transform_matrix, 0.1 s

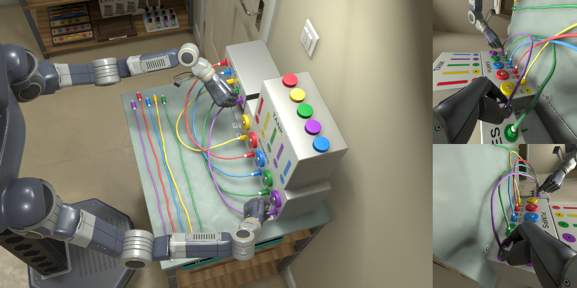R 706 -275 909, 72 -1 -70, 1 100 0, 0, tips 15 39 125, 16 55 126, 7 45 63, -10 44 56, -22 42 51. L 716 119 1009, 70 -2 -71, 2 100 0, 0, tips 18 -36 124, 18 -52 126, 6 -45 63, -10 -43 56, -22 -42 51. Base. Camera 331 -653 2194, 20 46 -87, 95 -30 6
right matrix: -0.697 0.013 0.717 0.706 0.011 1.000 -0.007 -0.275 -0.717 0.002 -0.697 0.909; gripper: 0.000; thumb: 0.015 0.039 0.125; index: 0.016 0.055 0.126; middle: 0.007 0.045 0.063; ring: -0.010 0.044 0.056; little: -0.022 0.042 0.051
left matrix: -0.710 0.023 0.703 0.716 0.018 1.000 -0.015 0.119 -0.704 0.001 -0.711 1.009; gripper: 0.000; thumb: 0.018 -0.036 0.124; index: 0.018 -0.052 0.126; middle: 0.006 -0.045 0.063; ring: -0.010 -0.043 0.056; little: -0.022 -0.042 0.051
base: 0.000 0.000 0.000

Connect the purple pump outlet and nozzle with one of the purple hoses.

right matrix: -0.702 0.012 0.712 0.706 0.011 1.000 -0.006 -0.274 -0.712 0.003 -0.702 0.909; thumb: 0.017 0.053 0.119; index: 0.019 0.039 0.119; middle: 0.007 0.043 0.066; ring: -0.010 0.042 0.059; little: -0.021 0.041 0.054
left matrix: -0.695 0.012 0.719 0.722 0.010 1.000 -0.007 0.121 -0.719 0.003 -0.695 1.010; thumb: 0.019 -0.066 0.110; index: 0.023 -0.022 0.109
